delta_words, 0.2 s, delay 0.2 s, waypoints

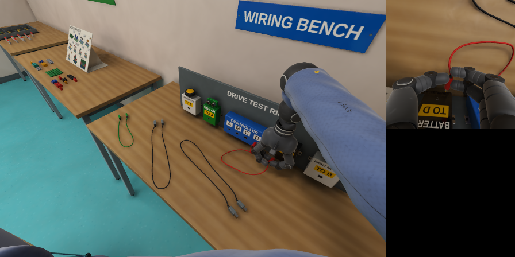R 288 579 429, 1 100 3, -77 -1 63, 1, tips 0 -14 158, 15 8 159, -15 10 160. Base. Camera 648, -1 67 74, 100 1 0

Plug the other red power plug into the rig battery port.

R right 28 down 14 near 10 cw 6 tipright 1 close 1t500518487i500486491m500483490 B500500500
